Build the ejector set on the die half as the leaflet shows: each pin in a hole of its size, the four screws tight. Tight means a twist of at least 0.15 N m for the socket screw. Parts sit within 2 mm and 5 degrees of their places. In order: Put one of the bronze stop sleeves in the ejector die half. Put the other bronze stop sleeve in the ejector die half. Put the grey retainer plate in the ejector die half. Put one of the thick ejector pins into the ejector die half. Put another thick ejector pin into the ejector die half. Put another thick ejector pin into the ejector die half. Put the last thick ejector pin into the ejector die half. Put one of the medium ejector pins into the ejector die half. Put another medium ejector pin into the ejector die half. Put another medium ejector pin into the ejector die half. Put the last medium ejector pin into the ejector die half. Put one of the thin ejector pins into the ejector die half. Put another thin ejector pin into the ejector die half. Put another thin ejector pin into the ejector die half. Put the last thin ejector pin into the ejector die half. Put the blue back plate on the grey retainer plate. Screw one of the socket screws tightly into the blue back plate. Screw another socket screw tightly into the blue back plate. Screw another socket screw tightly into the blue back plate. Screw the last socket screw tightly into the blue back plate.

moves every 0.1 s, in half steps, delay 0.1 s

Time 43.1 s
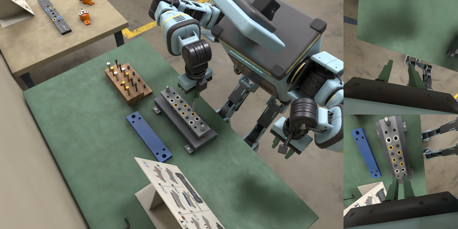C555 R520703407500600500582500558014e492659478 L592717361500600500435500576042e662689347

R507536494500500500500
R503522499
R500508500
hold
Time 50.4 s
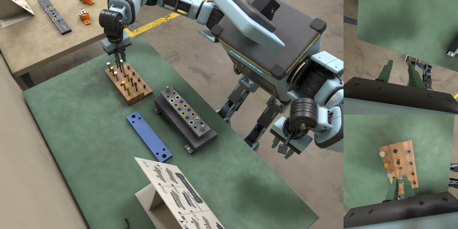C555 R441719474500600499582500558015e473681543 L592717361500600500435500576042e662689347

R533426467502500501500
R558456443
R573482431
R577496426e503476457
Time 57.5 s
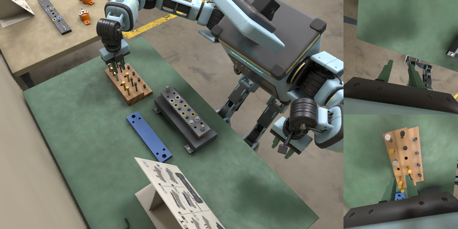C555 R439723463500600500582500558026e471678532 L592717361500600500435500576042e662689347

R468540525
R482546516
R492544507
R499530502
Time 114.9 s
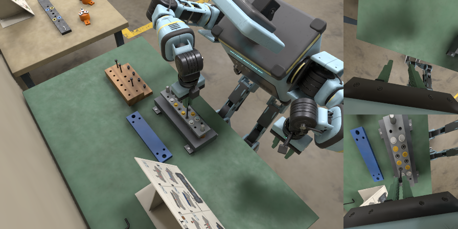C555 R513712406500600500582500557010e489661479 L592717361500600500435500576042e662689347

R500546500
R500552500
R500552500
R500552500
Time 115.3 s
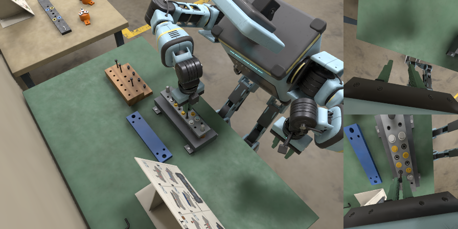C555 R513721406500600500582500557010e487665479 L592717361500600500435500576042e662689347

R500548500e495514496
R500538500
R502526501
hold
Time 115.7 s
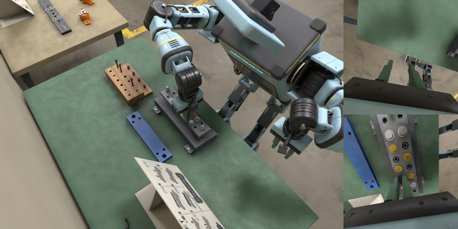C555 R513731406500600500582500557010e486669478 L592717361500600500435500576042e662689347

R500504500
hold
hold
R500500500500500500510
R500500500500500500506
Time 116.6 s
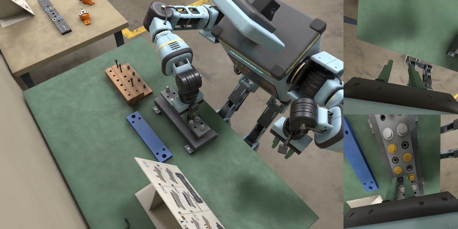C555 R513733406499600500582500557016e486669478 L592717361500600500435500576042e662689347

R485452513500500500506
R459452536
R436468556
R422486567e467496575
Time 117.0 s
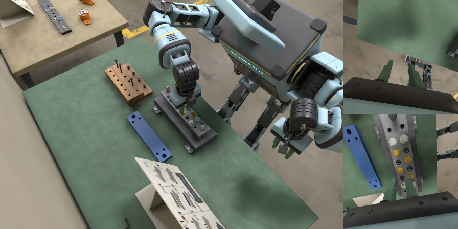C555 R509724410499600500582500557022e484666483 L592717360500600500435500576042e662689347

R418498570
R418500570
R417500571
R417500571
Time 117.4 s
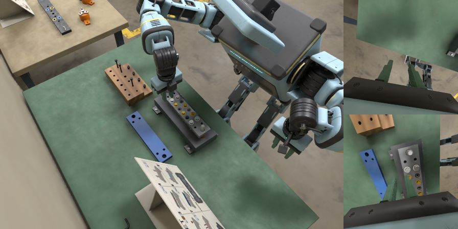C555 R491722425500600500582500557022e476667501 L592717361500600500435500576042e662689347

R417502571e484516576
R417502571e489514574
R418498570500500500500e493518572
R418500570e495520566
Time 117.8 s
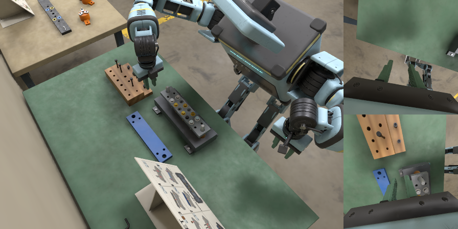C555 R473723441500600500582500557022e473671518 L592717361500600500435500576042e662689347

R423504565e498520556
R437508554e498520546
R452520541e498518532
R464536529
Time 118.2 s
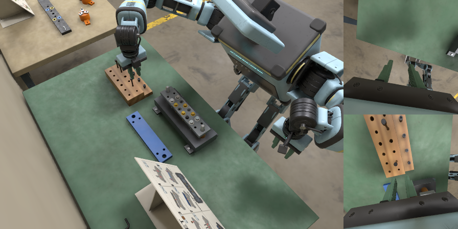C555 R457723455500600500582500557022e472676530 L592717361500600500435500576042e662689347

R478546518
R491548509
R499534502
R500516500
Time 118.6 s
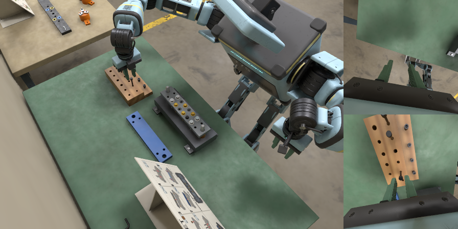C555 R451732460500600500582500557022e471681534 L592717361500600500435500576042e662689347

hold
hold
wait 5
R501498498500500500478
hold
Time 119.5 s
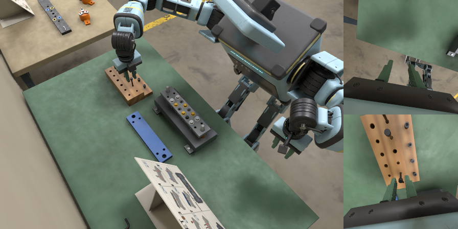C555 R451734460500600500582500557022e471681534 L592717361500600500435500576042e662689347

hold
hold
R500498500
R500480500
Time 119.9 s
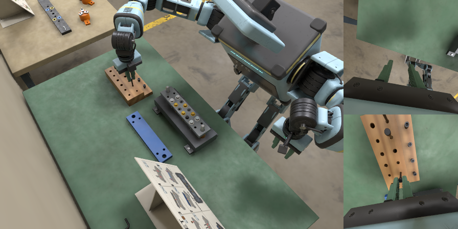C555 R452734459500600500582500557010e471681534 L592717361500600500435500576042e662689347

R500456500
R498430499
R500410500e511462492
R501400498e513456486
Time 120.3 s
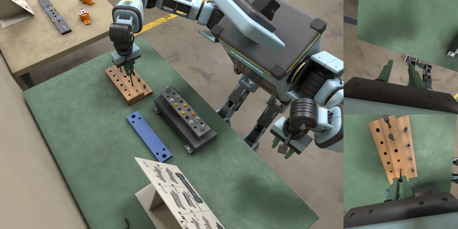C555 R451723459500600500582500557010e471678534 L592717361500600500435500576042e662689347

R508402493e513458482
R533424478e512462475
R558450461
R575476449
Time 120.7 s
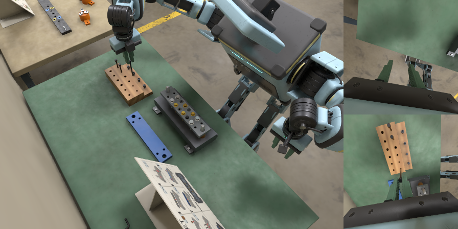C555 R456704456500600500582500557010e474669530 L592717361500600500435500576042e662689347

R583490442
R586500441e509478453
R585500443e512476452
R585500443e514476447
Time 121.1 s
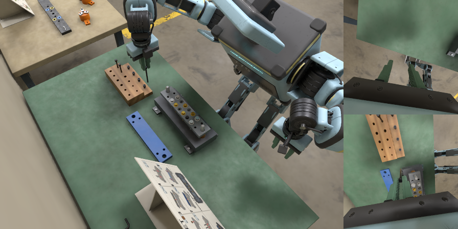C555 R474702444500600500582500557010e476664520 L592717361500600500435500576042e662689347

R585500443e517478442
R585500443e520478439
R585500443e518490433
R583500442e516500428
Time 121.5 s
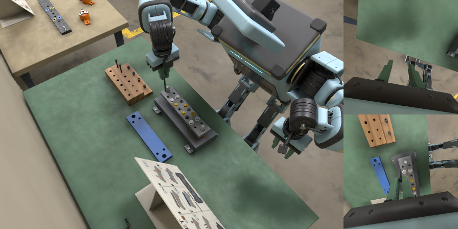C555 R493702431499600500582500557010e480659508 L592717361500600500435500576042e662689347

R582502444
R572502450
R559506459
R540518472
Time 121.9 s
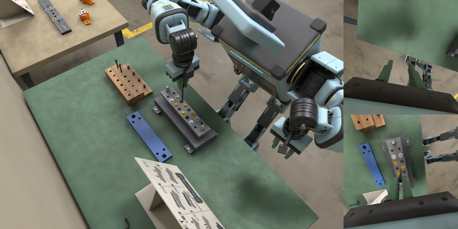C555 R510702419500600500582500557010e484658493 L592717361500600500435500576042e662689347

R526532483
R512538493
R504536497
R500520500
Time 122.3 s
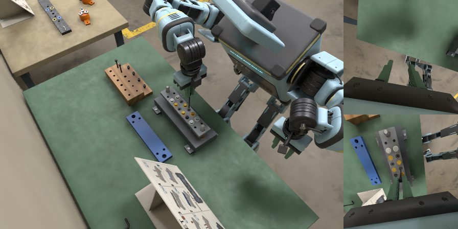C555 R515709416500600500582500557010e486659487 L592717361500600500435500576042e662689347

hold
R500500500
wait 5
R501502498502500501500
R501510498
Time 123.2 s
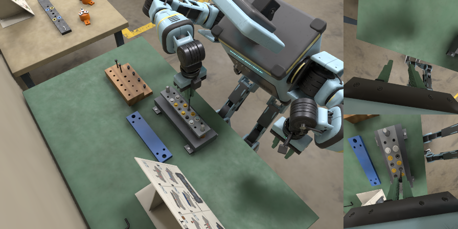C555 R515711416500600500582500557010e485661487 L592717361500600500435500576042e662689347

R500520500
R500534500
R500544500e494512499
R500552500e492516498
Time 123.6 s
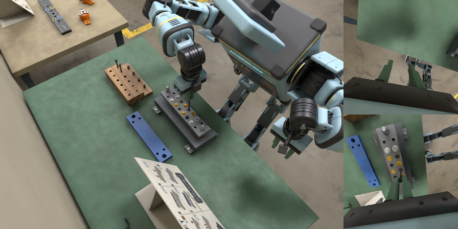C555 R515715416499600501582500557010e485662486 L592717361500600500435500576042e662689347

R500552500e490520498
R499552502e491520496
R500548500
R502538501
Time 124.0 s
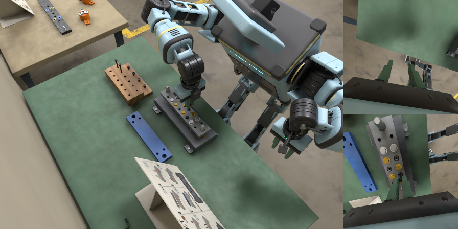C555 R515727416499600501582500557010e483666485 L592717361500600500435500576042e662689347

R502526501
R500514500
hold
hold
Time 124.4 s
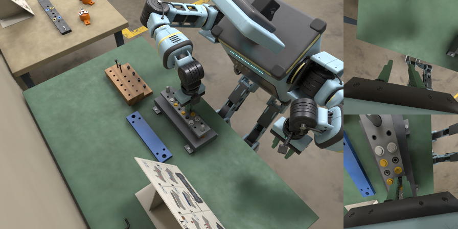C555 R515733416499600501582500557010e482669484 L592717361500600500435500576042e662689347

R500500500500498500510
R500500500500498500506
R500500500500500500500
hold
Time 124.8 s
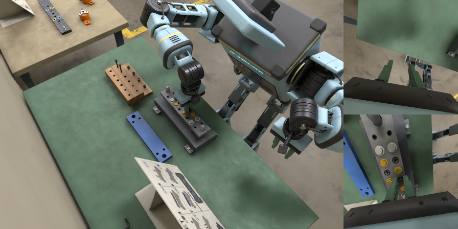C555 R515733416499600501581500558016e482669484 L592717361500600500435500576042e662689347

R500488500
R500468500
R485454513500500500506
R460452534
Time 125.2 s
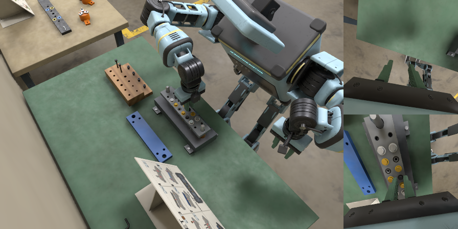C555 R515728416499600501582500558016e482668485 L592717361500600500435500576042e662689347

R436466551
R423484563e469502583
R418498570e471508588
R416500569500500500500e474518587
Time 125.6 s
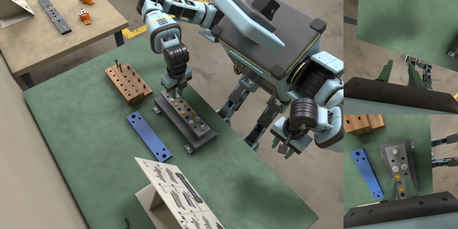C555 R500722428499600500582500558022e477667498 L592717361500600500435500576042e662689347

R416500569e479520585
R417500567
R417500567500500500500
R417502567
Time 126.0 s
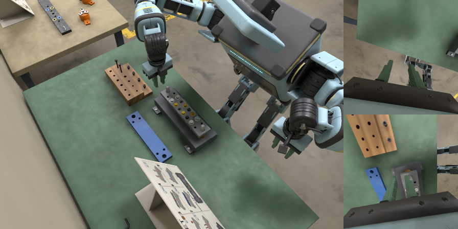C555 R482722443500600500582500558022e473671517 L592717361500600500435500576042e662689347

R416500569e499520568
R419500568e503516563
R419498568
R417500567
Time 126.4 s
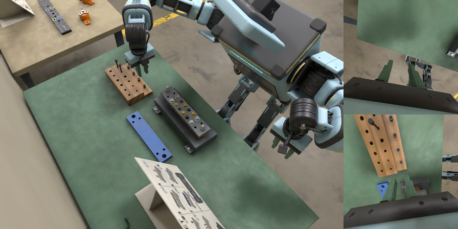C555 R464722458500600500582500558022e472676533 L592717361500600500435500576042e662689347

R415500568
R417500567500500500500
R427504561e507512532
R438510550e506510525
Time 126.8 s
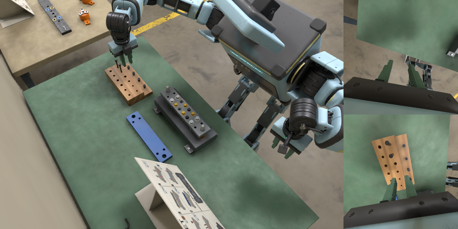C555 R446722473501600499582500558022e473681543 L592717361500600500435500576042e662689347

R453520539e503510517
R467536528
R479546517
R489548508
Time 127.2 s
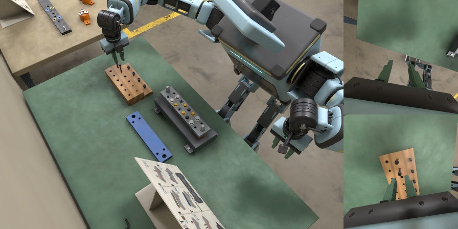C555 R437728481500600500582500558022e474684547 L592717361500600500435500576042e662689347

R497534501
R500514500
hold
hold
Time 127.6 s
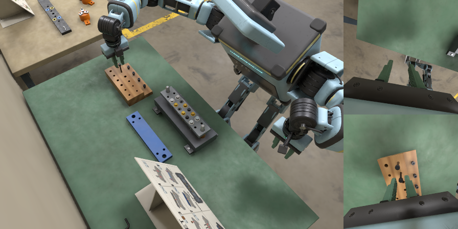C555 R436734482500600500582500558022e474687548 L592717361500600500435500576042e662689347

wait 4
R500502500
R501504498500500500478
hold
R500500500
hold
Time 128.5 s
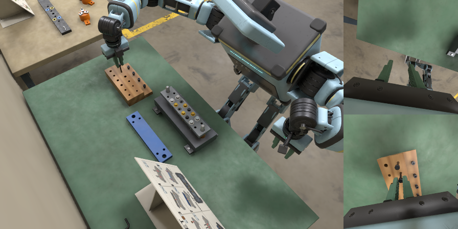C555 R436735481500600500582500558011e474687548 L592717361500600500435500576042e662689347

R500496500
R500478500
R500454500
R500426500
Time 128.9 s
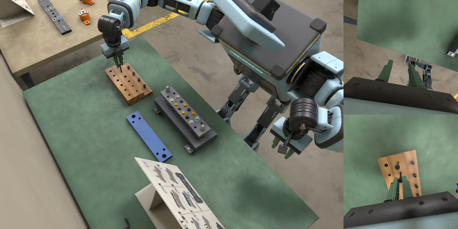C555 R436733482500600500582500558010e474686548 L592717361500600500435500576042e662689347

R498404499
R502396496e504456478
R511400490e506452474
R536426466
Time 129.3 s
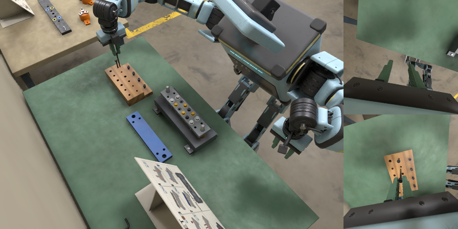C555 R436713481500600500582500558010e474679545 L592717361500600500435500576042e662689347

R560458444
R573482431
R578494429
R578500429e501476461
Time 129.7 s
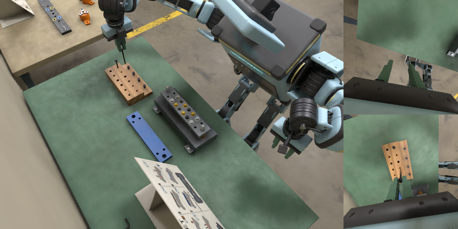C555 R448702471500600500582500558010e475673538 L592717361500600500435500576042e662689347

R578500429e504472455
R579500427
R579500427
R579500427
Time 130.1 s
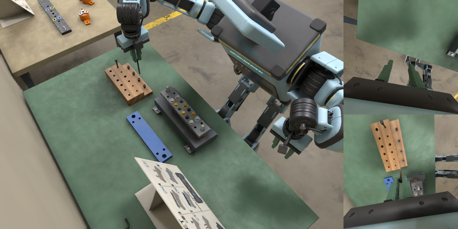C555 R465702455500600500582500558010e475668528 L592717361500600500435500576042e662689347

R578500429500500500500e511474434
R578500429e517470431
R579500427
R579500427
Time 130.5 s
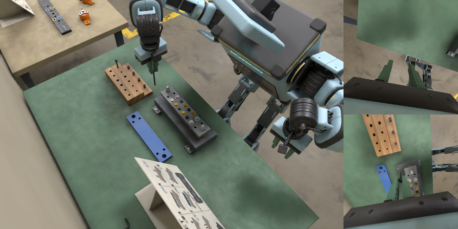C555 R482702438499600500582500558010e477662514 L592717361500600500435500576042e662689347

R575500430
R568500437
R556504447e527486444
R540518462
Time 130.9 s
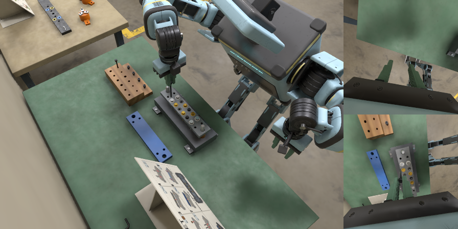C555 R499702423500600501582500558010e482659497 L592717361500600500435500576042e662689347

R526532477500500500500
R512540488
R504536495
R500522500
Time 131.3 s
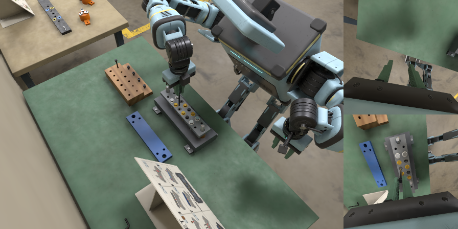C555 R505708417499600501582500558010e484660490 L592717361500600500435500576042e662689347

hold
hold
R500500500
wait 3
R500502500
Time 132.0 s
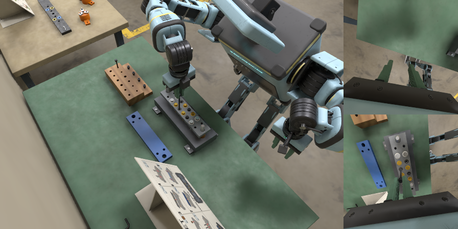C555 R505711417500600501582500558010e483661490 L592717361500600500435500576042e662689347

R503504499498500499500
R503510499
R500518500
R499534502
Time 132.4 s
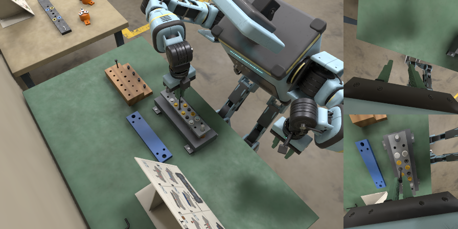C555 R505713417500600500582500558010e483661491 L592717361500600500435500576042e662689347

R500546500
R500550500
R500552500e493516497
R500552500e495512496
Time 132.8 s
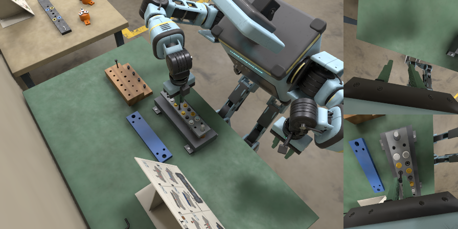C555 R505723417500600500582500558010e481665490 L592717361500600500435500576042e662689347

R500548500e493516497
R502536501
R499526502
R500514500
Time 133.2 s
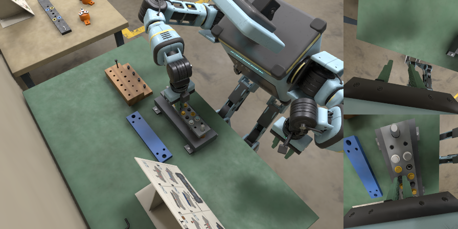C555 R505732417500600500582500558010e480668489 L592717361500600500435500576042e662689347

hold
hold
hold
R500500500500500500510
R500500500500500500505
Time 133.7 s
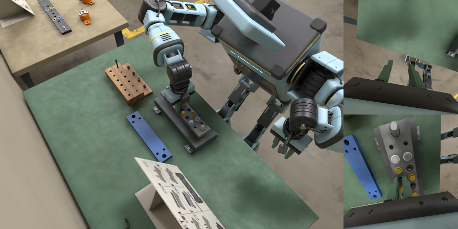C555 R505733417500600500582500558010e479669489 L592717361500600500435500576042e662689347

hold
hold
hold
hold
